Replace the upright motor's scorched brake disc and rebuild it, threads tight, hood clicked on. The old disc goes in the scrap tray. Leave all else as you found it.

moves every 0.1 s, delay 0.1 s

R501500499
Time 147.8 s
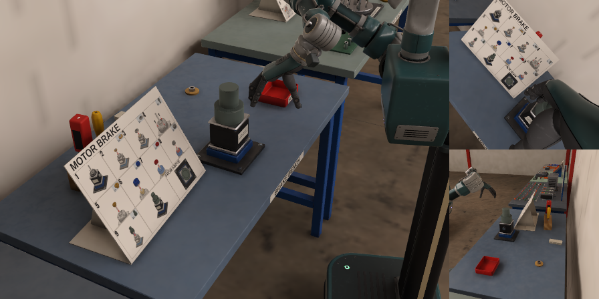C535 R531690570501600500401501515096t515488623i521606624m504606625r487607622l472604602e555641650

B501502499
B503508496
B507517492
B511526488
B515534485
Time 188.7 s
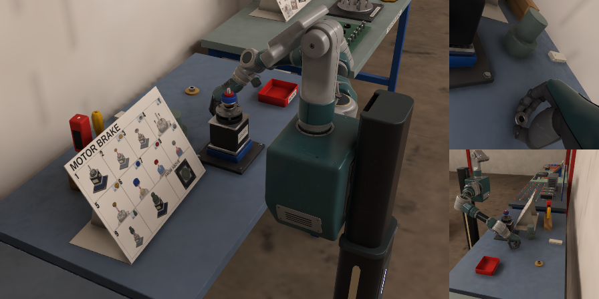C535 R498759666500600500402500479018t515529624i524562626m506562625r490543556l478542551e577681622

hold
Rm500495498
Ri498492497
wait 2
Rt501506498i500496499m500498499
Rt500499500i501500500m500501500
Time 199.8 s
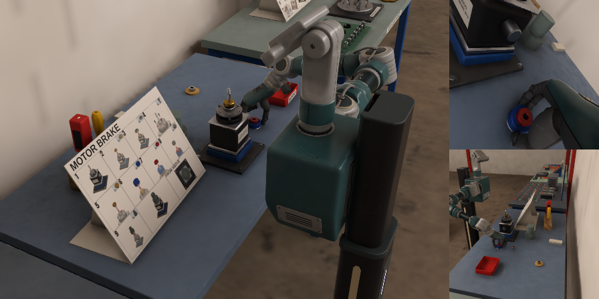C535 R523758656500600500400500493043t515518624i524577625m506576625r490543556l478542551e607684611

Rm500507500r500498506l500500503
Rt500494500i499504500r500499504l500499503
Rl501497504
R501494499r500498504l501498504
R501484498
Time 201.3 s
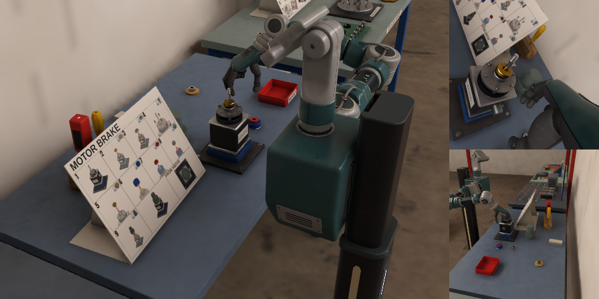C535 R512714637500600500403500477058t515510624i524583625m506583625r490540566l478539559e608683611

R484459469499492500500
R480470463499491500500
R480482463500491500500
R484494470500493500500
R491501481500496500500
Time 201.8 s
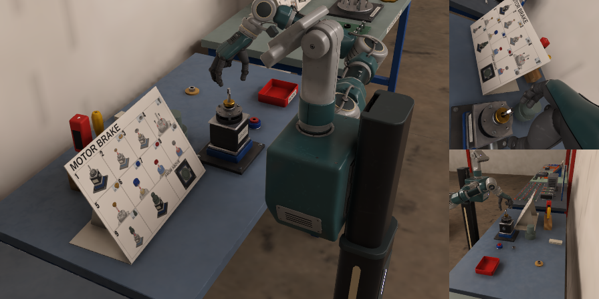C535 R502698620500600500407500463058t515510624i524583625m506583625r490540566l478539559e599679616

R496502491500498500500
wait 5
R501500499
hold
hold
hold
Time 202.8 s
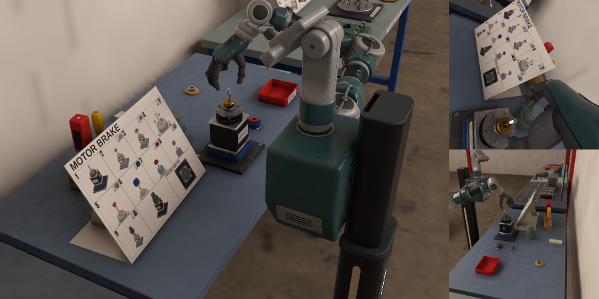C535 R500699617500600500408500460058t515510624i524583625m506583625r490540566l478539559e597678617

R502505498t500505500i500495500m500495500
R503512497
R503517497t500505500i500495500m500495500
R501518498t500503500i500498500m500499500
R500519499t501513498i500494499m500494499r500500498l501500499
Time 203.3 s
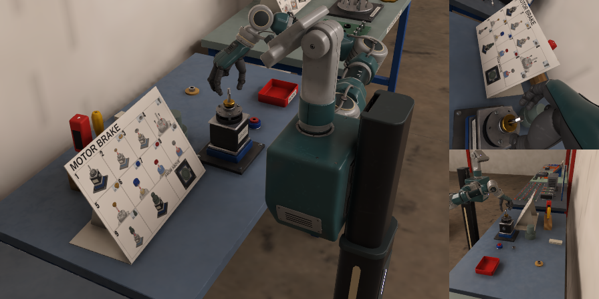C535 R501704617500600500408500460048t515515624i523578625m506578625r490540566l478539559e599679616

R500518499t500502500i500498500m500499500r499500500l501500500
R501517499t501512498i500494499m500493499r500500498l500500499
R500513499t499494501i500502501m500502501r500500501l500500501
R500508498
hold
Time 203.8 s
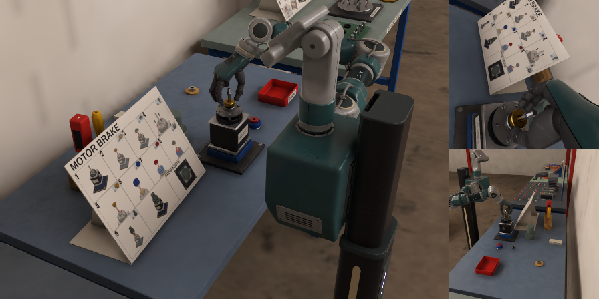C535 R501713617500600500408500460037t515522624i524574625m506575625r490540565l479539559e601680615

Rt500497500
hold
Rt500504500i500496500m500497500
Rt500510500i500490500m500491500
Rt500512500i500488500m500488500
Rt500507500i500493500m500494500
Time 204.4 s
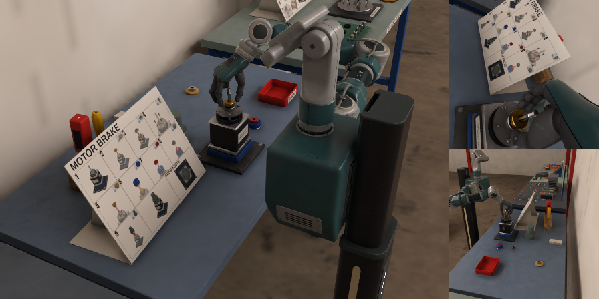C535 R501713617500600500408500460032t515523625i524570626m506571626r490540566l479539560e601680615

Rt500499500i500498500m500494500
Rt501511497i499492498m500495498r500500499l500500499
Rt502524493i498487496m500490496r500500497l500500497
Rt504533488i498482494m500486493l501500497
Ri498483494r500500497
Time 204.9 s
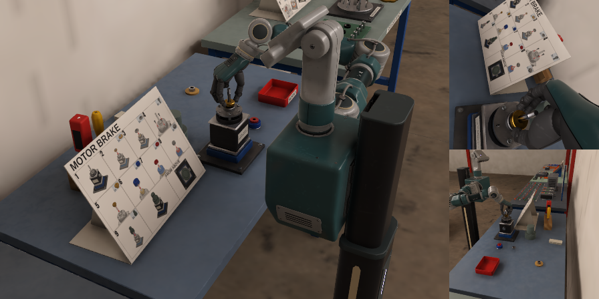C535 R501713617500600500408500460026t515525624i524566626m506566626r490540564l478539558e601680615

Rt504532488i497482494m499485494r500500497l501501497
Rm499485494
Rr500500497
Rr500500497l500500498
R501498499t503530489i498483494m500486494l500500498
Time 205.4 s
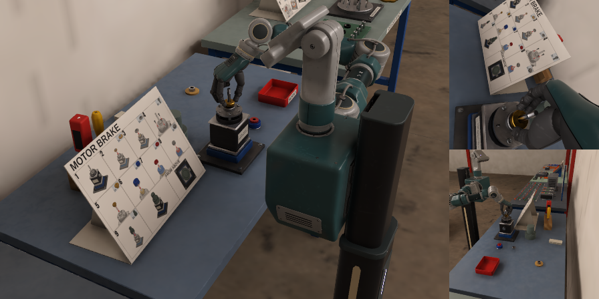C535 R501713617500600500408500460025t515526624i524566626m506566625r490540560l479540554e601680615

R501491499t503529490m500487495r500501497l500500498
R501483499i498483495l500501498
R501478499t504520493i498488496
R501473498t503518494i498489497m500489496r499501499l500501499
R499472498t502509497m500497500r499501499l500501499
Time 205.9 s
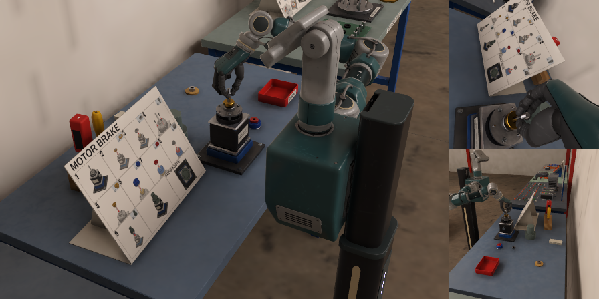C535 R502707617500600500408500460000t516541621i523556623m506556621r490541557l478541551e600680615

R498472498t499499501i500498500m500502502r500501498l500501498
R498472499t498490503i501503501m500505502r500501498
R498476502t499486504i501509502m501508503r500498510l501497509
R490488513r500498511l501497510
R486500519t500496501m500503501
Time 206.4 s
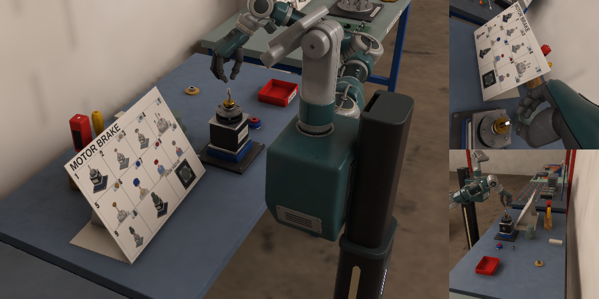C535 R500693618500600500408500460014t515532624i524561625m506562625r490540560l479539554e596677617

R490504512
R498501502
hold
hold
hold
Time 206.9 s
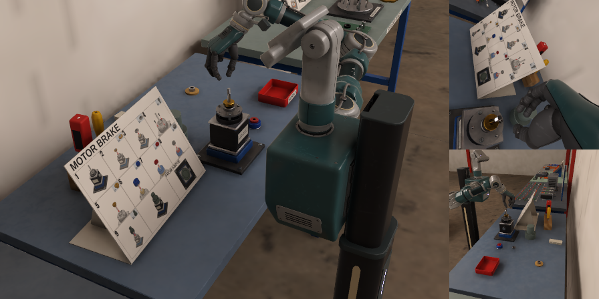C535 R497694622500600500408500460018t515530624i524563625m506563625r490540566l479539560e591676619

R503503494t500498500i500501500m500502500
R507506490t500493500i500507500m500507500
R509507488t500487500i500512500m500513500
R508508488i500511500
R506512490i500507500
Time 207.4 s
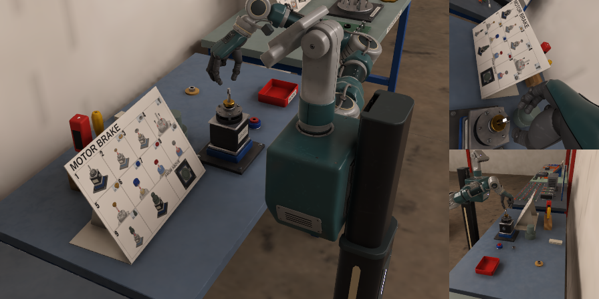C535 R499697619500600500408500460036t515521624i524572625m506573625r490540566l479539560e595677618

R505516492
R503518495
R501519498
R500519499
R500520498
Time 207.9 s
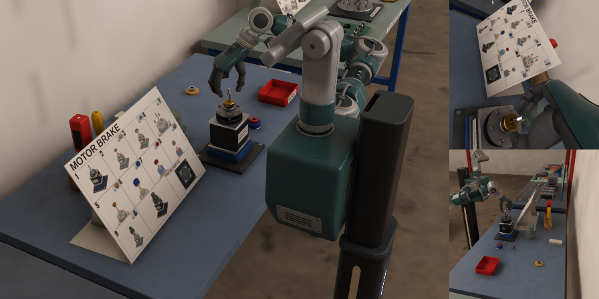C535 R501706617500600500408500460045t515517624i524577625m506577625r490540566l479539560e599679616

R500519498
R500516499
R500509499
hold
hold
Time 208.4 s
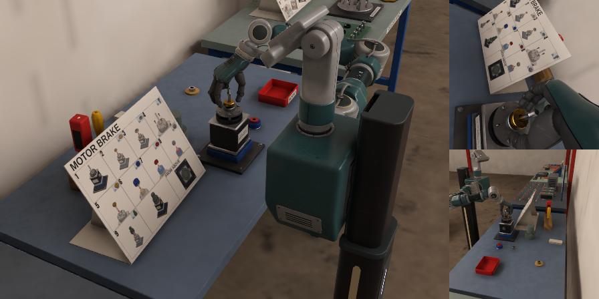C535 R501714617500600500408500460045t515517624i524577625m506577625r490540566l479539560e601680615

hold
Rt500506500i500495500m500495500
Rt500512500i500489500m500489500
Rt500512500i500488500m500488500
Rt500503500i500499500m500499500
Rt501512497i499496499m500497498r500500498l500500498
Rt503524492i498491497m500492496r500500497
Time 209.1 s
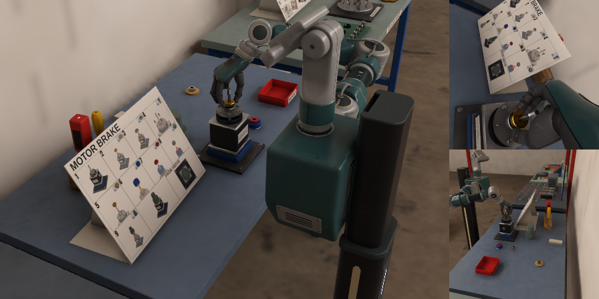C535 R501714617500600500408500460029t515524625i524569626m506568626r490540566l479539560e601680615

Rt504529489i498486495m500487494l501500497
Rt503527490i498485495m500488495r500500497
R500499498t503528490i498483495m499486495r500500497l501501497
hold
Rr500500497l500500498
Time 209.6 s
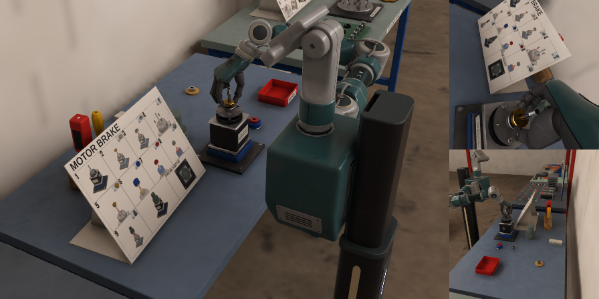C535 R501714617500600500408500460026t515527624i523569625m506567624r490540562l479539556e601680615

Rt504529489l500500498
Rr500501497l500500498
R500494498
R500485498m501488496l500501498
R500478498
R501475498t503529489r500501499l500501499
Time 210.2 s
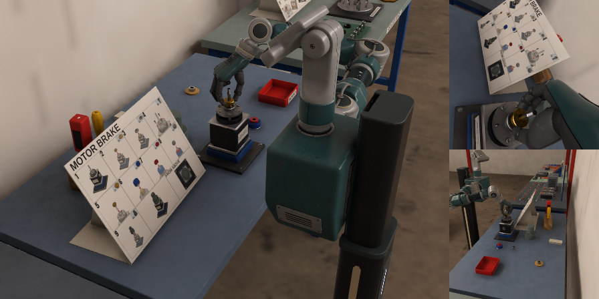C535 R501712617500600500408500460025t515527624i523569625m505567624r490541558l479540552e600680615

R501473498
R501473498
R500473498t504529489r499501499l500501500
R500473498
R495481505
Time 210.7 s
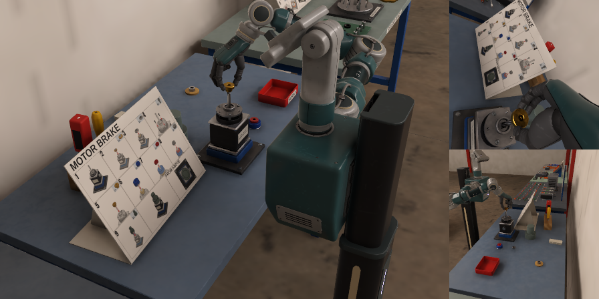C535 R501698617500600500408500460025t514527624i523569625m506567625r490542557l478541551e597679617

R487493518
R480511527
R477528530500501500500
R478538530e485501504
R479541529e485501504
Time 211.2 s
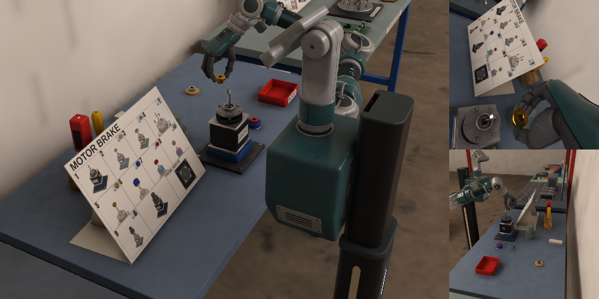C535 R493699627500600500408500460025t514527624i524569625m506567625r490542556l478542551e589677620

R479541528
R478542528
R478543529
R478542529
R479542528501501500500
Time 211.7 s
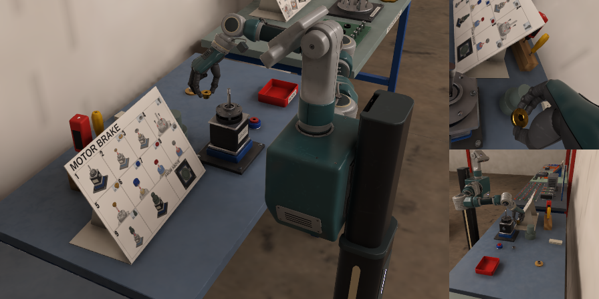C535 R482722643500600499408500461025t514527624i524569625m506567625r490542556l478542551e577679622

R479541528
R480542526e463512500
R483543522
R489538515
R495529506
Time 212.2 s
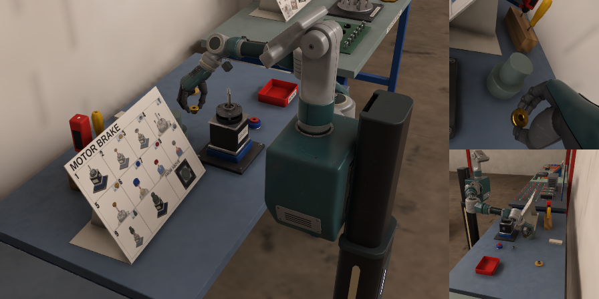C535 R472745657501600500408501461025t514527624i524569625m506567625r490542556l478542551e559686623

R499517500
R501507498
hold
hold
hold
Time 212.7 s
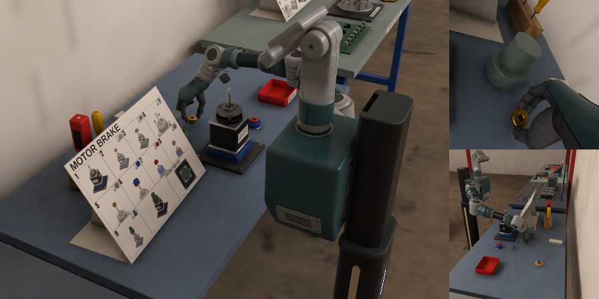C535 R470754659500600500408500461025t514527624i524569625m506567625r490542556l478542551e555690623

hold
hold
R500497498
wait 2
R501499499t505529489m499487495r500501500
hold
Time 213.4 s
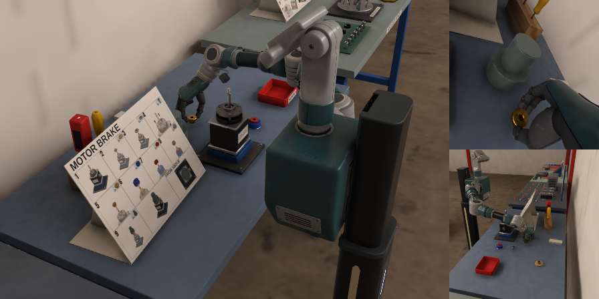C535 R470754659500600500408500461025t514527624i524569625m506567625r490542556l478542551e555690623

R501500498
R500502498
R500504499
R500505499
R501505498
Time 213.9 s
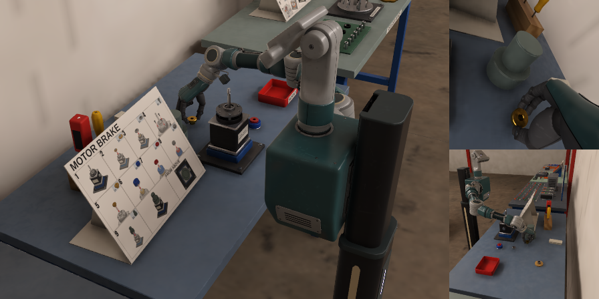C535 R470755659500600500408500461025t516527624i523569625m506566625r490543556l478542551e555691623

R501504498
R501504498
R500504498
R500504499
R501499499t502529489
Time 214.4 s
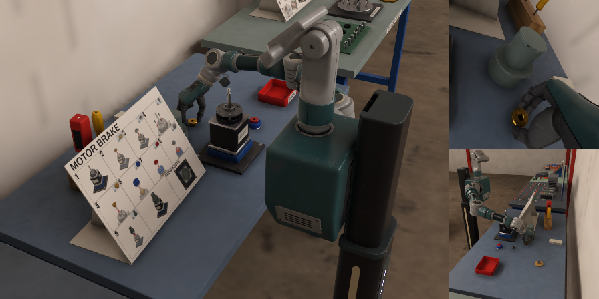C535 R470758659500600500408500461025t516527624i523569625m505566625r490543556l478542551e554692622

hold
R501499498
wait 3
R500499499t501518495i499490498m500493498
Rt500503500i500498500m500499500
Rt500499500i500501500m500501500
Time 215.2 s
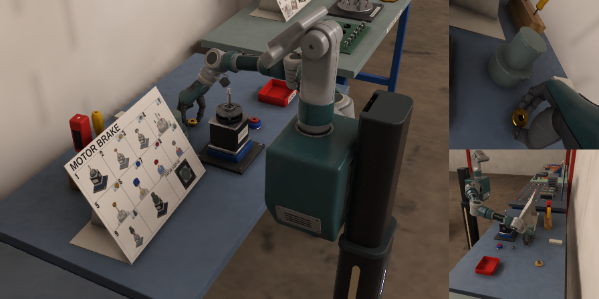C535 R470758659500600500408500461025t515527624i523569625m505566625r490543556l478542551e554692622

Rt500499500i500501500m500501500
Rt500499500i500502500m500502500
Rt500498500i500503500m500502500
Rt500492500i500507500m500508500r500499502l500499502
Rt500487500i500512500m500512500r500498504l501498503
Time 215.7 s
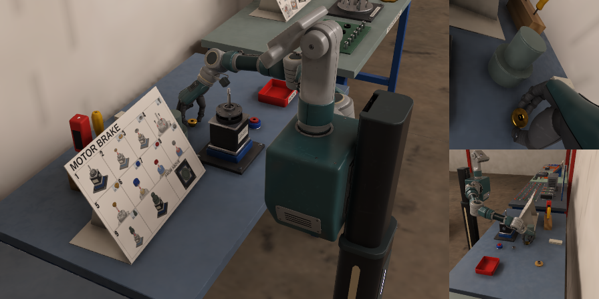C535 R470758659500600500408500461032t515524624i524573625m505570625r490543556l478542551e554692622

Rt500488500i500511500m501512500r500497504l501498505
Ri500506500r500499505
Ri500501500r500499504
Rr500500504l500500502
R500495498500501501500r500500502
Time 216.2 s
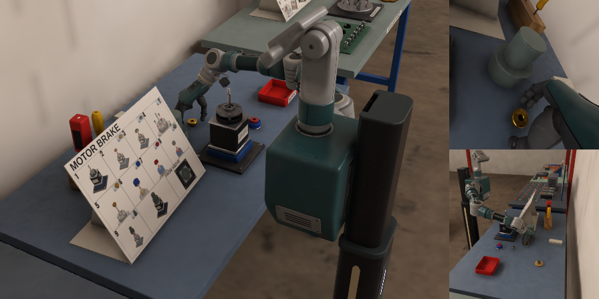C535 R470758659500600500408500461058t515511624i524584626m506583625r490540563l479540557e554692622

R499485496r500500502l500500502
R497472494500501500500
R495459492500502500500
R492451490500503500500l501500501
R489448487500503500500e500479501
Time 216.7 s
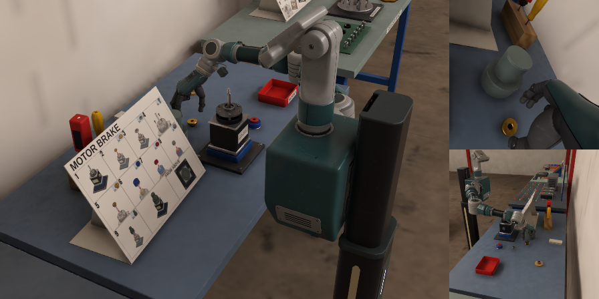C535 R468745657500600500407500464058t515510624i524584626m506583625r490540566l478539559e557688623

R484450482500504500500
R478456476500507500500
R473462470500509500500
R469467467500509500500
R467470466500509500500e481485497
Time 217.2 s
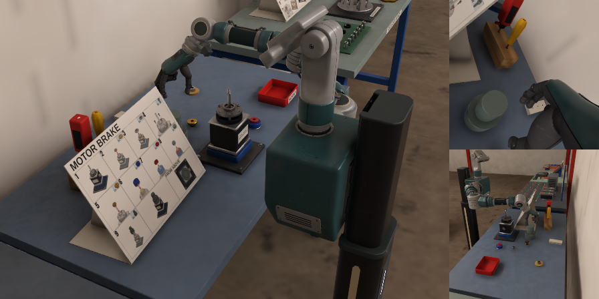C535 R457722646500600500403500475058t515510624i524584626m506583625r490540566l479539559e556678623

R467471465499510500500e478482496
R467470465499510500500e477482494
R467470465500510500500e475482492
R467471465500510500500e474481490
R467472465500511500500
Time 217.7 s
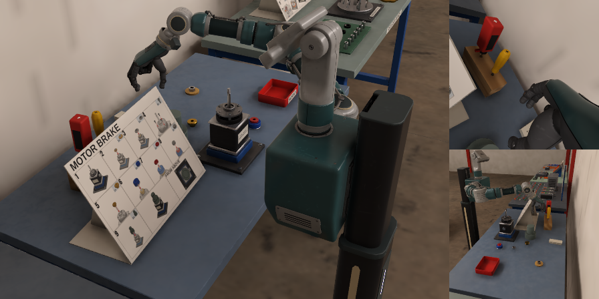C535 R439707629500600500400500493058t515510624i524584626m506583625r490540566l479539559e545669621

R466475464500511500500
R464481462500511500500
R462488461500511500500
R461495461500512500500e463487477
R461499460500512501500e462488474
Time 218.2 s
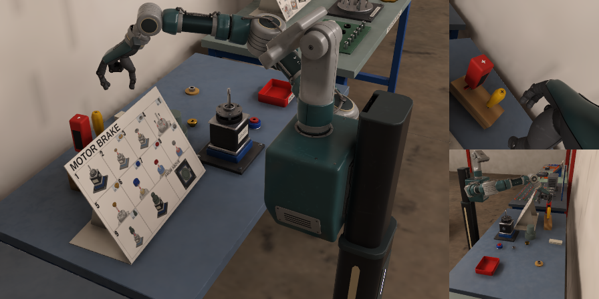C535 R419697610501600500401501513058t515510624i524584626m506583625r490540566l479539559e528660613

R462500460501512501500e462491471
R462502460500511500500e458495466
R463503462500511500500
R468505467500510500500
R477504475500507501500
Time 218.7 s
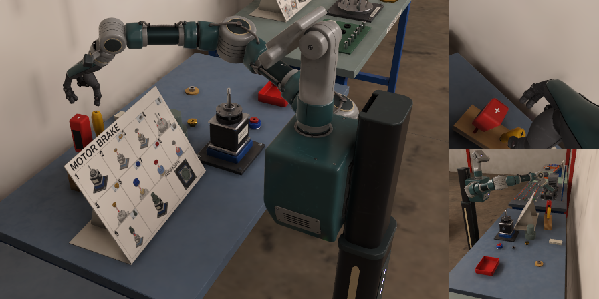C535 R399698590500600500406501533058t515510624i524584626m506583625r490540566l479539559e507655596

R486503484501505501500
R494501492
hold
hold
hold
